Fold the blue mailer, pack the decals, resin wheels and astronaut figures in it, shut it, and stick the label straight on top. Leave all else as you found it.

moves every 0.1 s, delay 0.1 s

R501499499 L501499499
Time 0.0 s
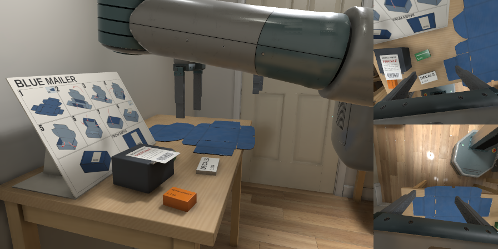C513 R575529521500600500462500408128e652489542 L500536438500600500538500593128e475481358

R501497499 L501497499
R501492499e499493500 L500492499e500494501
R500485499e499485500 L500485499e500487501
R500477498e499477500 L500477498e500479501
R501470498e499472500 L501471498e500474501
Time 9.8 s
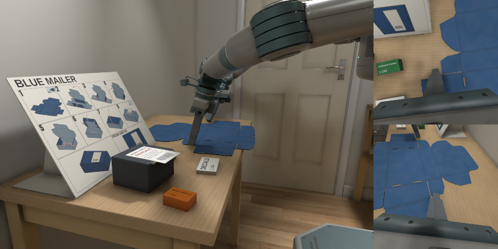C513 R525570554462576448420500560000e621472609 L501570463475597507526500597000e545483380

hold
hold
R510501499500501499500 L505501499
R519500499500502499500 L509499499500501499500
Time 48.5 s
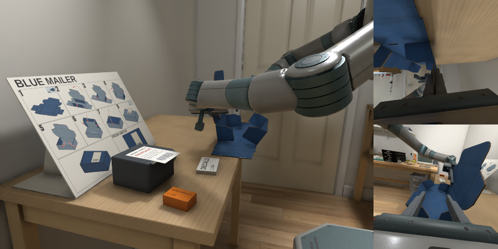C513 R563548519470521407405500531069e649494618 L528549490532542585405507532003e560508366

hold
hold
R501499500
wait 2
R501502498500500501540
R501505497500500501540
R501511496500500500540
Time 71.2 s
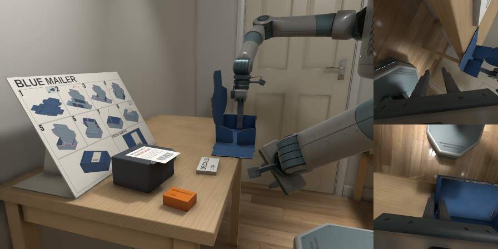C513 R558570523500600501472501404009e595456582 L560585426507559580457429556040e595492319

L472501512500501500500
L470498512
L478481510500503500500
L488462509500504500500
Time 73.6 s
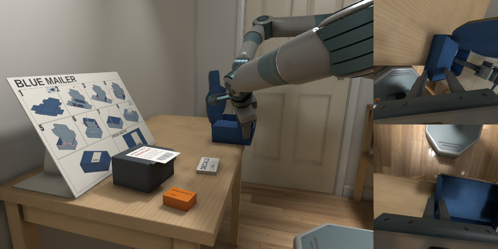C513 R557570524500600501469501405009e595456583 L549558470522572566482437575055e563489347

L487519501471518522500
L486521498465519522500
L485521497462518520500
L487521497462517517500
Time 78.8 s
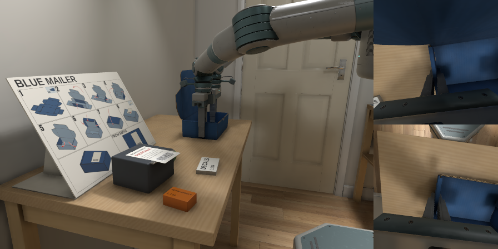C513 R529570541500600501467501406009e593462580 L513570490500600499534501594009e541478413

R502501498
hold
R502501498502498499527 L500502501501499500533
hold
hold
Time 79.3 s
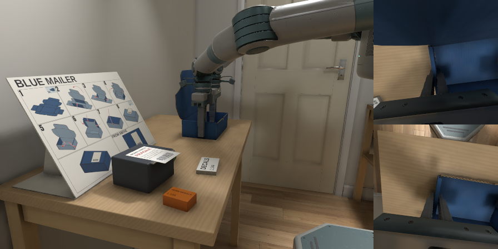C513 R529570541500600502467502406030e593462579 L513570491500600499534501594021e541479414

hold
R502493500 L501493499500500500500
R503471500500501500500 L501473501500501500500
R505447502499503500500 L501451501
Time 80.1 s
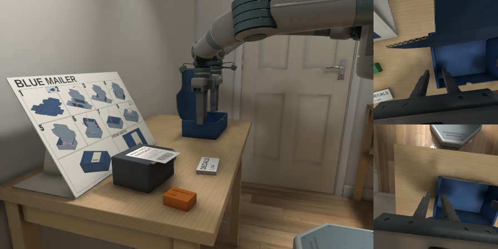C513 R531552543500600501465501406036e597450585 L513553490500600500535500594042e540469410

R521473534481520498500 L510484434501497503500
R513481523480527495500 L507494428501497503500
R505486512482532491500e515511517 L502502425501496504500e514496430
R500488506483534490500e512514513 L497508424501496503500
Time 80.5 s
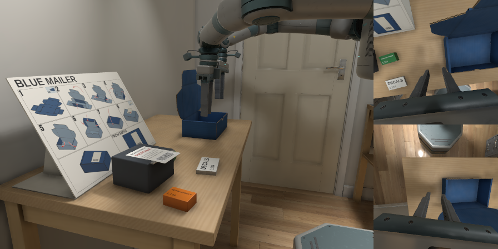C513 R538540554499599483449485416036e612447600 L515545472496600501533500594042e541464390

R499489504483534489500e511513511 L494512425501496504500
R498489504483535489500 L493515426501496503500
R498489505483535490500 L493516427501496504500
R497489505483535490500 L495516427501496504500
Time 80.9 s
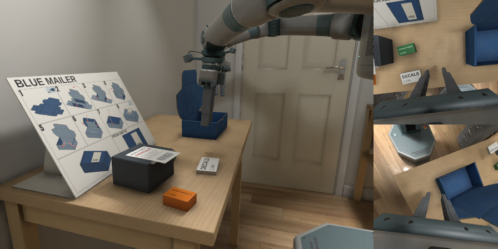C513 R537537556500593464419479445036e616450605 L513548448492600502529500596042e548464367

R496489506483535490500 L498515427500497504500
R496488506482534490500 L501513432500497503500
R496489506482534489500e516509512 L501508452500498502500
R495488507483535489500 L501503474
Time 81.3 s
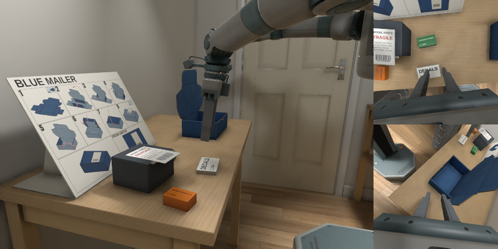C513 R536533557493585448403482485036e622454610 L512553424488599503525500597042e558466348

R495488507483535489500
R495489508484532490500
R498492505488522494500
R499495502494512497500
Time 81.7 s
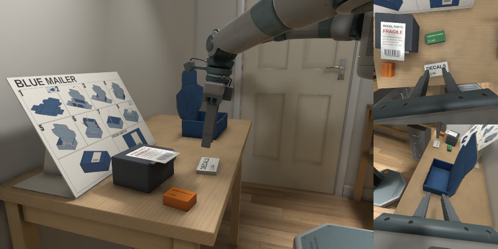C513 R534530560480576438403495525036e629455614 L512554418487599503524500597042e561467343

hold
hold
hold
hold
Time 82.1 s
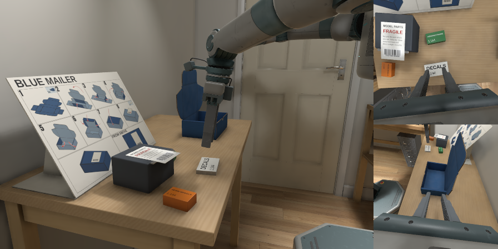C513 R534529560476573436407500535036e632456616 L512554418487599503524500597042e561467343

hold
R502499500
R503499501 L502499499
hold
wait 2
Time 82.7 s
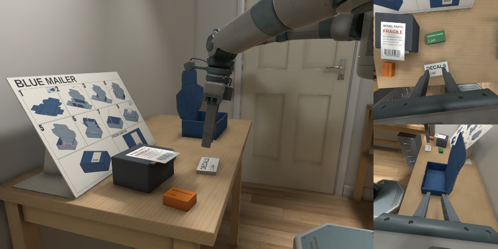C513 R534529561476573436406500535036e632456616 L512554418487599503524500597042e562467343

hold
L502508501500500500540
L502518501500500500540e496507506
L502527502500500500540e496509506
L502530502500500501536
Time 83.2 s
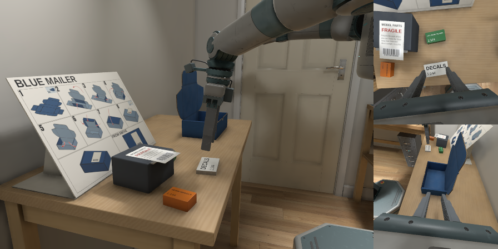C513 R534529561476573436406500535036e632456616 L512556418487599503524500597080e561467344

L502533502
L502534501
L501525500
L501514500
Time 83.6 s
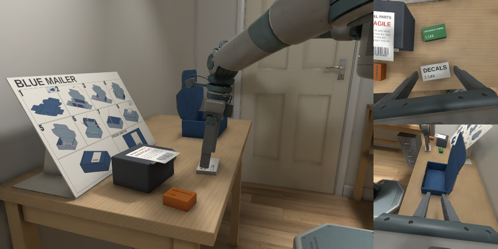C513 R534529561476573436406500535036e632456616 L513567418487599503524501597116e560471346

hold
hold
hold
L501500500500500500497
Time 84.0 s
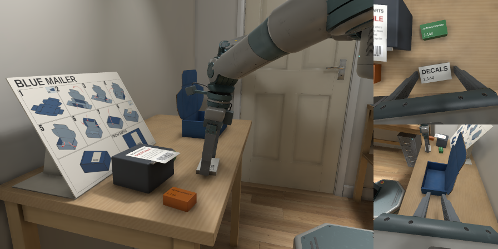C513 R534529561476573436406500535036e632456616 L513571418486599503524501597116e560473346

hold
L501501500500500500497
hold
L501500500500500500497
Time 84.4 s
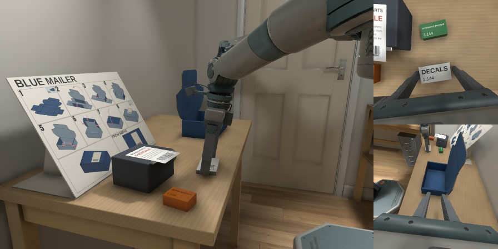C513 R534529561476573436406500535036e632456616 L513571418486599503524501597110e560473346

L501500500
L501500500500500500497
hold
L500500499500500500497
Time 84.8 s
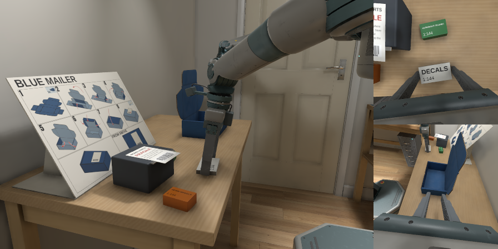C513 R534529561476573436406500535036e632456616 L513572418487599503524501597104e560474347

hold
L501500500500500500497
hold
L501500500500499500497
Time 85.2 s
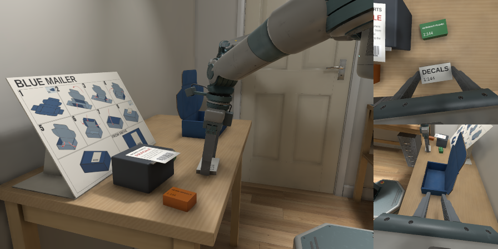C513 R534529561476573436406500535036e632456616 L513572418487599503524500597099e560474347

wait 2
L501500499500500500500
L501490503
L501473510
L501461527500501500500
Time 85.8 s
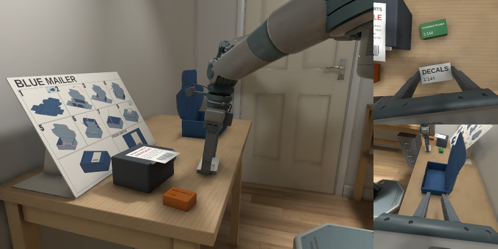C513 R534529561476573436406500535036e632456616 L513571419487599503523500597099e560474347

L503460548500502500500e479484529
L506465565500503500500
L509470574500503500500
L511471576500503500500
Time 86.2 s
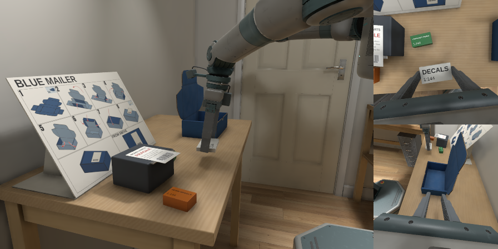C513 R534529561476573436406500535036e632456616 L514559434487599503525500597099e555469353

L513472576500503500500
L514474576500504500500
L513477577500504500500e477490568
L511481578501504500500
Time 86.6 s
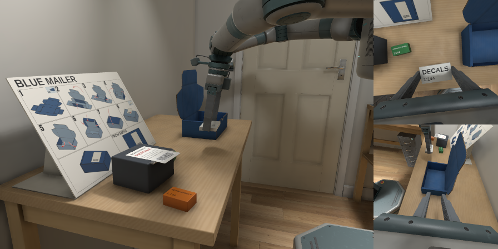C513 R534529561476573436406500535036e632456616 L517550458487599503529501596099e546466372

L508485580501503500500
L503489580501503500500
L498493580501503500500
L493498580501503501500
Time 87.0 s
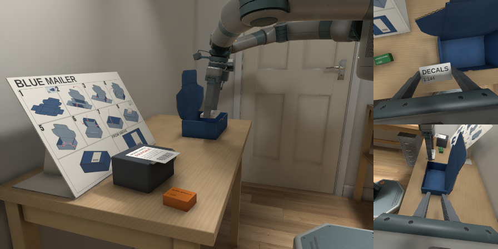C513 R534529561476573436406500535036e632456616 L519546484487599504532500595099e540464395

L489502580500503501500
L487511572
L487525560501502501500
L490541541
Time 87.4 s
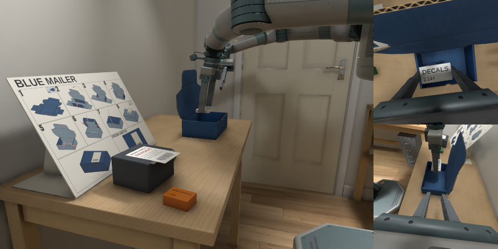C513 R534529561476573436406500535036e632456616 L516547510488599504535501594099e540466422

L494554522
L497557507
L499552500
L499538498
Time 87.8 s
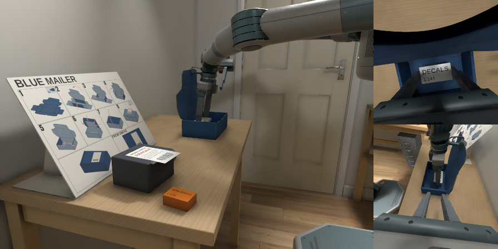C513 R534529561476573436406500535036e632456616 L514564518488599505536500593099e543476434

L501522498
hold
L501502498
hold
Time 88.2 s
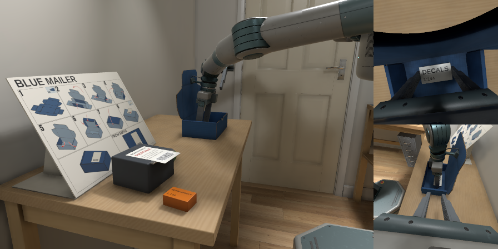C513 R534529561476573436406500535036e632456616 L514571518487599505536500593099e545481435

hold
L500499499
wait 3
L501499499
hold
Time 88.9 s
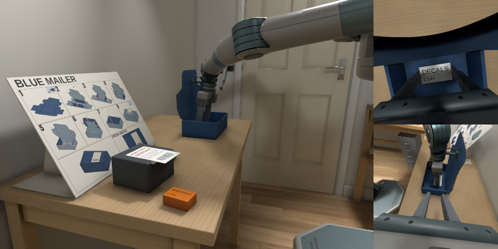C513 R534529561476573436406500535036e632456616 L514571518487599505536500593099e545481435

hold
hold
L501499499500500500512
hold
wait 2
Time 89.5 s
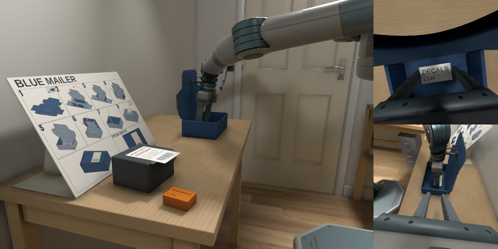C513 R534529561476573436406500535036e632456616 L514571518487599505536500593111e545481435

L501493499
L501472498
L500449496
L499433489500498500500
L498435477500494500500
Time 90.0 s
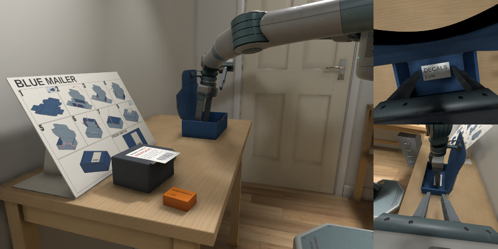C513 R534529561476573436406500535036e632456616 L514562518487599505536500593111e544478434

L495455456500488499500
L492477436500483499500
L489492423500480499500
L488496418500478500500
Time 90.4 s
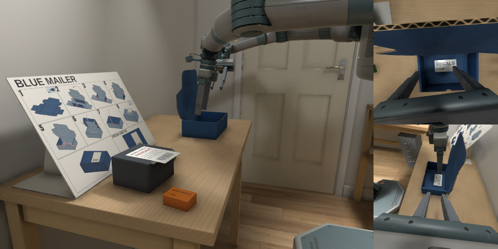C513 R534529561476573436406500535036e632456616 L512548504486599503523500597111e540467422

L489497417499478500500
L489496418499478500500
L489496418499478499500
L488495417500478499500
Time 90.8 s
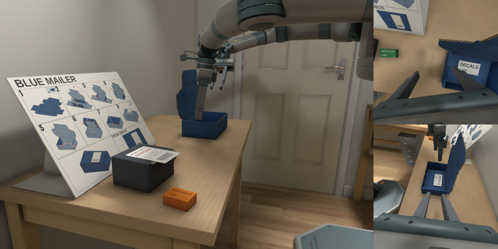C513 R534529561476573436406500535036e632456616 L508547478486599500499500600111e540466399

L488495417500478500500
L489495417500478500500
L489496418499478500500e518495444
L489497418499478500500e520494447
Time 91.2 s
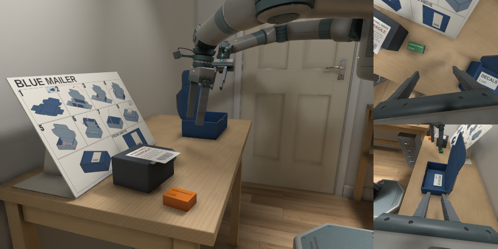C513 R534529561476573436406500535036e632456616 L503546451486599497474500597111e544465378

L489498418499478500500
L489499418500478500500
L489501418500478500500
L490503418500478500500
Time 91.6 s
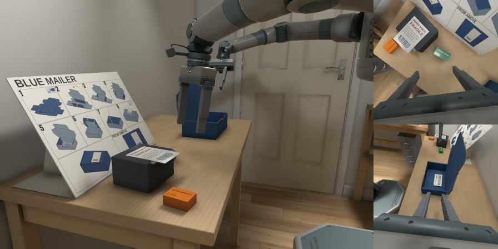C513 R534529561476573436406500535036e632457616 L499545425488599493451500587111e551464360

L490505418499478500500
L491508418499478500500
L490511419499478500500e523503470
L491514420500478500500
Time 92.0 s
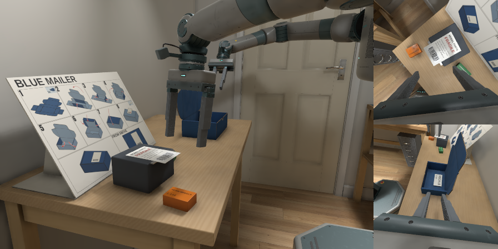C513 R534529561476573436406500535036e632457616 L495547398490599490431500573111e560465346

L492517421500478500500
L493518427500479500500
L496513448499485501500
hold
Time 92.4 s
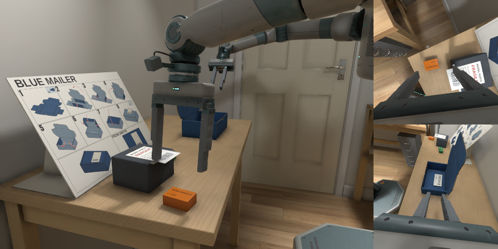C513 R534529561476573436406500535036e632456616 L492553373493599489416500554111e567466337

hold
hold
L500499500
hold
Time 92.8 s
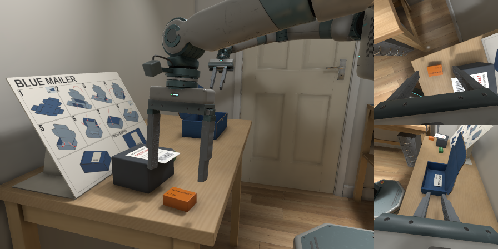C513 R534529561476573436406500535036e632456616 L492554369493599488413500550111e569467335

L501498501500500500465
L502510503
L503528507
L503542507
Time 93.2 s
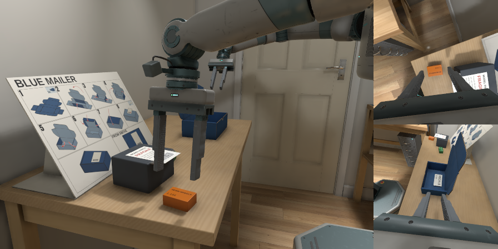C513 R534529561476573436406500535036e632456616 L492556369493599488413500550076e568467335

L502546505
L502536502
L502521501
hold
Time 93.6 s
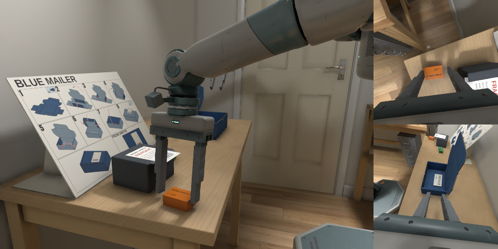C513 R534529561476573436406500535036e632456616 L492569370493599488413500549076e567473338

hold
hold
hold
L502500502499501499497
hold
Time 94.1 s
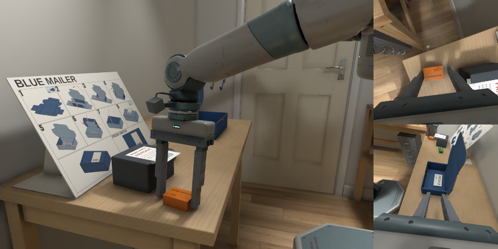C513 R534529561476573436406500535036e632456616 L492571370493599488413499549076e567474338

L501501502
L502501502499501500497
hold
L502500502499502500497
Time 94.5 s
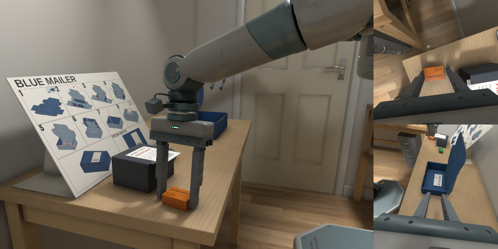C513 R534529561476573436406500535036e632456616 L492571370494599488413500549070e566474338

L502500501
L502500502499502500497
hold
L502500502499501500497
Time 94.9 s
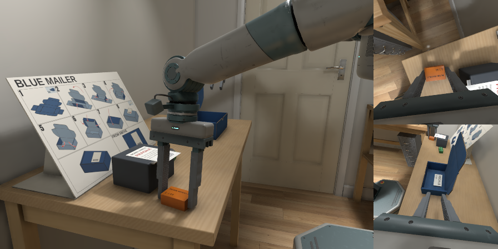C513 R534529561476573436406500535036e632456616 L492571370493599488413500549064e566474339

hold
L502499501499501500497
L502499501
L502499501500501500497
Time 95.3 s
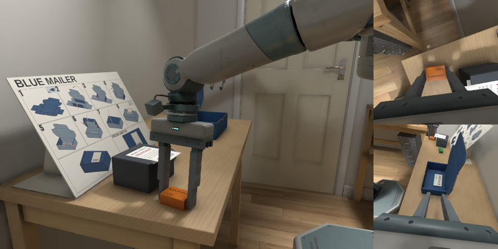C513 R534529561476573436406500535036e632456616 L492572370493599488413500549060e566474339

hold
hold
hold
L506483509499503500500e500491499
L510469520499505500500e500485498
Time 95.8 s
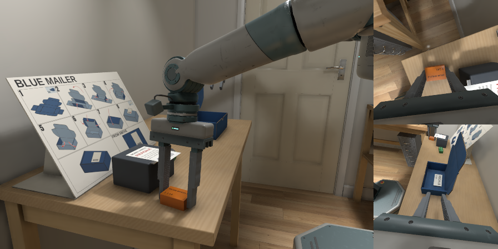C513 R534529561476573436406500535036e632456616 L492572370494599488413500550059e566474339

L519464541500511501500e497483500
L526471561500515501500
L530481572499518500500
L532485579500520500500
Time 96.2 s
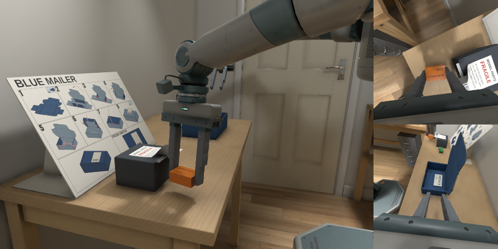C513 R534529560476573436406500535036e632457616 L498563383491599489419500559059e566470338

L532487577500520499500
L533487576500520499500
L532486576500520499500
L531486577500520500500e474498539
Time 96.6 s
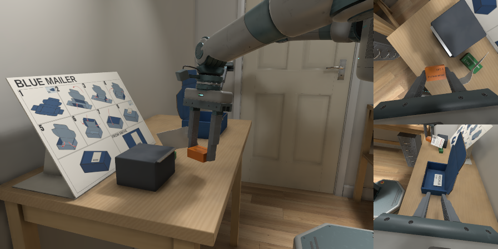C513 R534529561476573436406500535036e632457616 L508559408489599490434501575059e561469344

L529486578501520500500e473496543
L528486579501520500500e472495549
L527487579501520499500
L526486579500520499500
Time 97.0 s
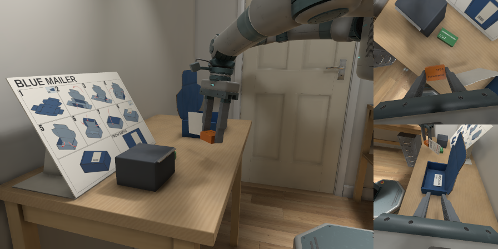C513 R534529561476573436406500535036e632456616 L517554433487599493453500588059e553468357

L525487579500520500500
L524487579500521500500
L521488580501521500500e480495569
L519488581501522500500e484495571
